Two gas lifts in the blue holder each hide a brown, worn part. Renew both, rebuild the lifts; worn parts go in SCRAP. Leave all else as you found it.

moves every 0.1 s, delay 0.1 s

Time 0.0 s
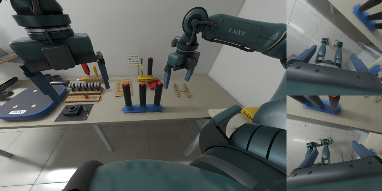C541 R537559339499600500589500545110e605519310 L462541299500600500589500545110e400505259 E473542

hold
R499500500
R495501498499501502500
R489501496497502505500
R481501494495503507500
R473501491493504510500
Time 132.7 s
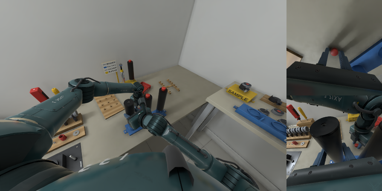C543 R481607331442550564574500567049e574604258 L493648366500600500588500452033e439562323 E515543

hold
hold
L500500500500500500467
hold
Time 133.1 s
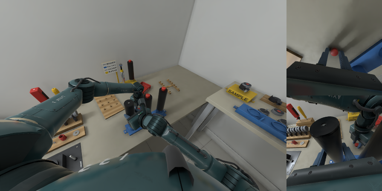C543 R481608332442550564574500567049e574605258 L493648366500600500588500452033e439562323 E515543

hold
hold
R500499499 L500494500
L500483500
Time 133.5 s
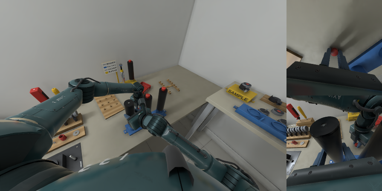C543 R481608332442550564574500567049e574605258 L493648366500600500588500452023e439562323 E515543

L500477500
L500478500
L500484500e497488503
hold
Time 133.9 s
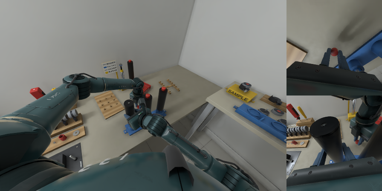C543 R481608332442550564574500567049e574605258 L493639366500600500588500452023e436558324 E515543

hold
L500500500
hold
L500493500500498500500
L500481499500494500500
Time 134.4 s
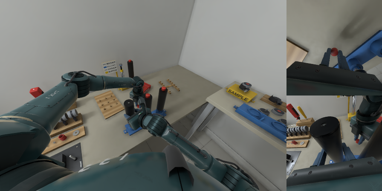C543 R481608331442550564574500567049e574605258 L493637366500600500587500452023e436556324 E515543

L500467498500489500500
L500456496500485500500
L499450493500482500500
L498448490499482500500
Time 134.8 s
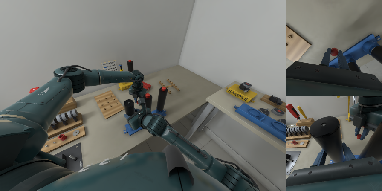C543 R481608331442550564574500567049e574605258 L493624365500600500594500466023e432549325 E515543

L497447488499482500500
L497447485500481500500
L497449483500481500500
L496449482499481500500
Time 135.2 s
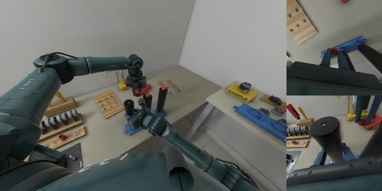C543 R481608331442550564574500567049e574605258 L491601360500600500600500493023e425538324 E515543

L495453480499482500500
L495458476500482500500e487478493
L493467470500482500500e486481492
L491477463499481500500e481487490
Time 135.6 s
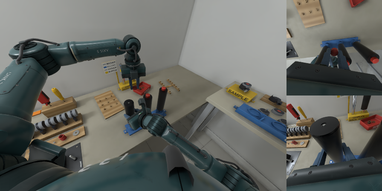C543 R481608331442550564574500567049e574605258 L489580351500600500598500521023e419529321 E515543

L490488459499482500500
L490497458499484500500
L492504466499488500500
L495508481499493500500
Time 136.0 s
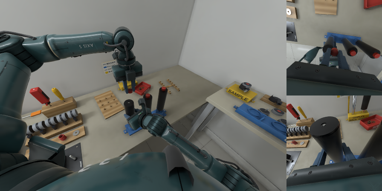C543 R481608331442550564574500567049e574605258 L485574334500600500589500546023e411525317 E515543

L498508492
L500504497
hold
hold
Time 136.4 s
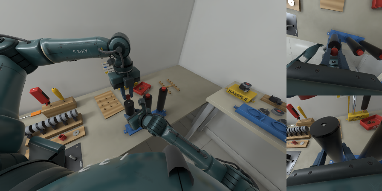C543 R481608331442550564574500567049e574605258 L483577329500600499586500552023e409526316 E515543

hold
hold
R500503499 L501506500
R500507499 L501512500
R500507500 L500514500
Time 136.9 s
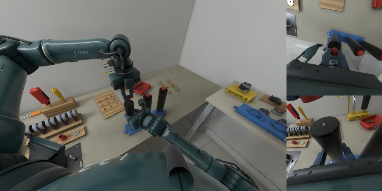C543 R481609331442550564574500567049e574605258 L484578329500600499586500552023e409527316 E515543

R501504500 L500512500
L500510500
L500509499
R500500499 L500508500
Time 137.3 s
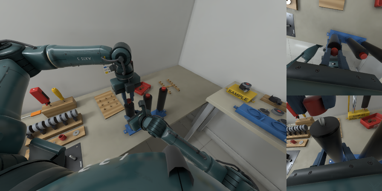C543 R481611332442550564574500567049e574605257 L484584329500600499586500552023e409529316 E515543

L500507500501500500500
hold
hold
L500500500
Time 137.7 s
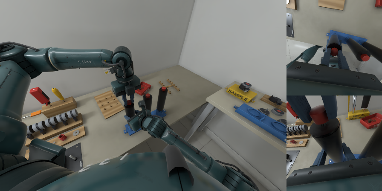C543 R481611331442550564574500567049e574605257 L484586329500600500586500552023e409530316 E515543

hold
R500500500500500500521 L500501500
R500499500 L500505500
L500510500
L500512500
R500500500 L499513499
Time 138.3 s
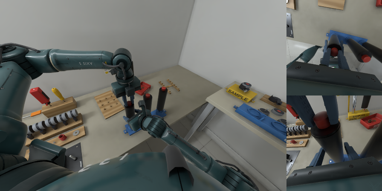C543 R481611332441550564574500567067e574605257 L484587329500600500586500552023e409531317 E515543

L499514499
hold
hold
hold
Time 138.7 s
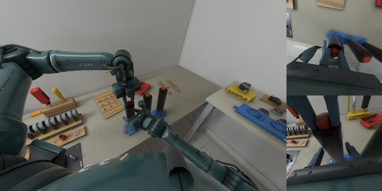C543 R481611332442550564574500567070e574605257 L484588329501600501586499552024e409532317 E515543

hold
hold
R500501502
hold
R500501502
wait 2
L499504500e501497500
L499498500
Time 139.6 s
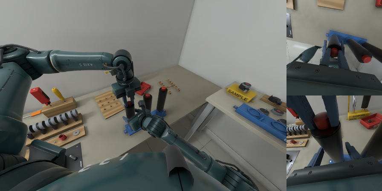C543 R481611332442550564574500567070e574605258 L484588329501600501586499552023e409532317 E515543

L500497500
L500497499
hold
hold
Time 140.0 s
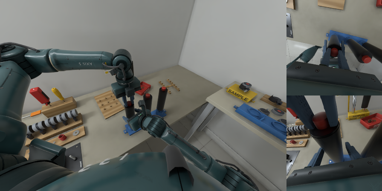C543 R481611332442550564574500567070e574605257 L484588329500600500586500552023e409530316 E515543

R506500493500500500505 L500498500
R513500486 L500500500499500501513
R520501479
R524501474 L500498499500500500500
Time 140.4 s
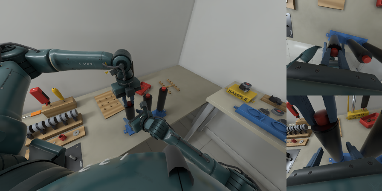C543 R484611329442550564574500567075e577606255 L484588329500600500586500552028e409530317 E515543

R524501473 L500489500
R521500476 L501479499500500500524
R517500481 L503473495
R511500487 L507472489
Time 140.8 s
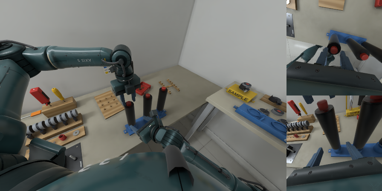C543 R494611318442550564574500567075e587606244 L484583329500600500586500552045e409529316 E515543

R505500494 L513474480
L516477473
L514482477
R500500500 L510487484
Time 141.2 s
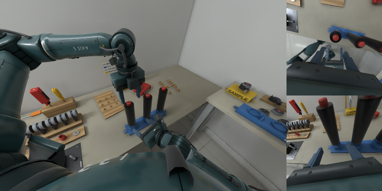C543 R497611314442550564574500567075e590606241 L489572320500600500586500552060e413523318 E515543

L505494492
hold
L500500499
hold
hold
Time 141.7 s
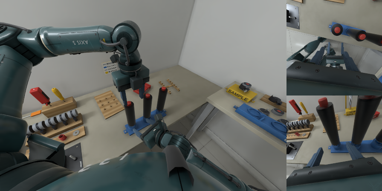C543 R497611314442550564574500567075e591606241 L491568316500600500586500552060e416520318 E515543

hold
hold
R500500499
hold
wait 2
